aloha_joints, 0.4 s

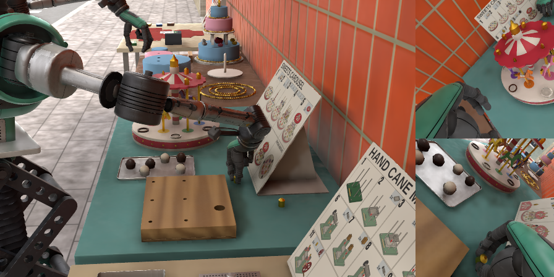R joints 78 63 -93 70 128 -57 -80, 524 -350 -16, 0 0 -100, 34 94 0, 6, tips 14 35 124, 24 55 125, 6 57 125, -10 40 64, -21 39 58. L joints 110 63 -97 78 115 -65 -34, 580 326 225, 0 0 -100, -69 72 0, 33, tips 16 -23 124, 24 -71 126, 6 -71 125, -10 -40 65, -22 -39 59. Torso joints 261. Base. Camera -222 -1306 573, 52 77 -37, 83 -56 -1
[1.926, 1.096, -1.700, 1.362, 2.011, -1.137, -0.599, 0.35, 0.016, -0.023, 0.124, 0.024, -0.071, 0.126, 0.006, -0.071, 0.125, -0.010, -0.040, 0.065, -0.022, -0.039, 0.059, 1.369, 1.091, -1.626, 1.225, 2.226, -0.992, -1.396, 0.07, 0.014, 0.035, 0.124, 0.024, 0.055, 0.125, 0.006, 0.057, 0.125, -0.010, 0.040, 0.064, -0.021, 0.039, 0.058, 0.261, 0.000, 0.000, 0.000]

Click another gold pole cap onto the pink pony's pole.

[1.926, 1.096, -1.700, 1.361, 2.011, -1.137, -0.600, 0.35, 0.016, -0.022, 0.123, 0.024, -0.071, 0.126, 0.006, -0.071, 0.125, -0.010, -0.040, 0.066, -0.021, -0.040, 0.058, 1.460, 1.145, -1.598, 1.364, 2.148, -1.037, -1.237, 0.00, 0.018, 0.059, 0.114, 0.021, 0.043, 0.121, 0.005, 0.045, 0.119, -0.010, 0.040, 0.060, -0.020, 0.040, 0.055, 0.261, 0.000, 0.000, 0.000]
